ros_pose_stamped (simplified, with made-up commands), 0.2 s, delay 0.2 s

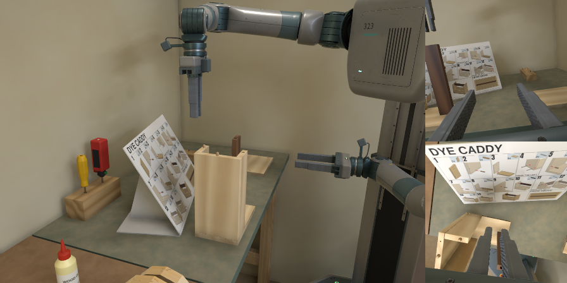R 614 -243 333, 0 2 -100, -70 -71 -1, 16. L 235 -185 137, 67 -74 -1, -74 -67 0, 76. Base. Camera 1007 619 538, -44 -85 -30, -89 46 0
right_pose: {position: {x: 0.6140, y: -0.2425, z: 0.3333}, orientation: {x: -0.926, y: 0.378, z: 0.003, w: 0.007}}
right_gripper: {position: 0.0161}
left_pose: {position: {x: 0.2345, y: -0.1853, z: 0.1366}, orientation: {x: 0.650, y: -0.287, z: 0.643, w: 0.285}}
left_gripper: {position: 0.0756}
base: {forward: 0.0000, left: 0.0000, turn_left: 0.000}

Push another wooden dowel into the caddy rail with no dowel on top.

right_pose: {position: {x: 0.5885, y: -0.3754, z: 0.3119}, orientation: {x: -0.939, y: 0.345, z: 0.000, w: 0.004}}
right_gripper: {position: 0.0170}
left_pose: {position: {x: 0.2345, y: -0.1857, z: 0.1363}, orientation: {x: 0.650, y: -0.287, z: 0.643, w: 0.285}}
base: {forward: -0.0001, left: 0.0001, turn_left: 0.000}
